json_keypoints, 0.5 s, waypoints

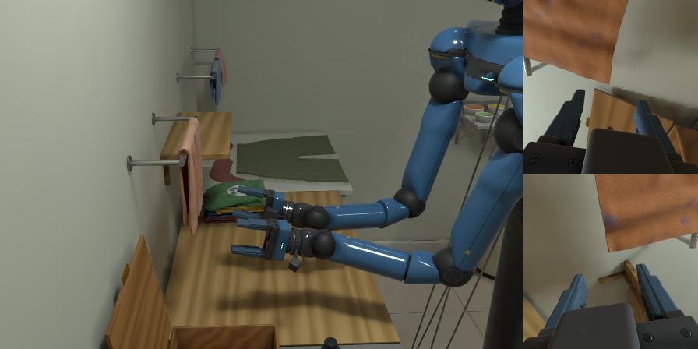R 689 -103 251, 97 -14 20, -21 0 98, 65. L 690 103 252, 97 13 20, 21 0 -98, 64. Base. Camera 669 1278 901, -3 -92 -38, -100 4 -1
{"right": {"points": [572.7, -86.9, 226.8, 697.8, -103.5, 209.8, 680.3, -103.3, 292.9]}, "left": {"points": [573.4, 86.9, 227.6, 698.5, 102.5, 210.6, 681.2, 102.9, 293.3]}, "base": [0.0, 0.0, 0.000]}

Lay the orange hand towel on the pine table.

{"right": {"points": [594.0, -86.6, 222.4, 720.0, -104.1, 217.7, 694.4, -103.9, 298.7]}, "left": {"points": [594.7, 86.1, 222.2, 720.9, 101.6, 217.9, 695.3, 102.3, 298.4]}, "base": [-0.1, 0.0, 0.000]}
